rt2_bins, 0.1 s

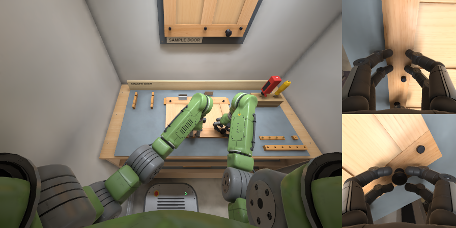R 424 -298 50, 0 0 -100, -61 -79 0, 21, tips 19 -18 131, 18 18 131, -18 18 131, -18 -18 131. L 426 -125 46, 0 0 -100, 100 0 0, 23, tips 19 19 146, 18 -20 147, -18 -19 147, -18 19 146. Base. Head 0 56. Camera 102 -1 704, 56 0 -83, 0 -100 0

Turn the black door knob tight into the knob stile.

0 128 128 128 128 128 128 226 128 133 128 128 125 128 128 125 128 128 131 128 128 128 128 128 128 128 204 128 128 128 128 128 128 128 128 128 128 128 128 128 128 128 128 128
